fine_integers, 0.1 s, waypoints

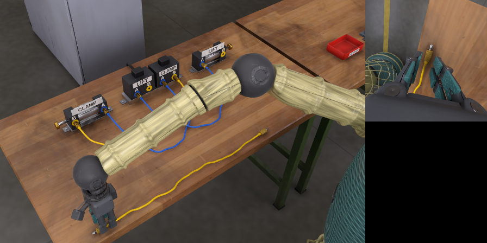R 755 377 41, -1 0 -100, 91 -41 -1, 30. Camera 275 787 1069, 33 -61 -72, -87 -49 1
75515,37730,4084,-26403,-17000,155,3001

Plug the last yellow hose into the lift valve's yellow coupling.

75563,37681,1645,-26414,-16982,119,2998
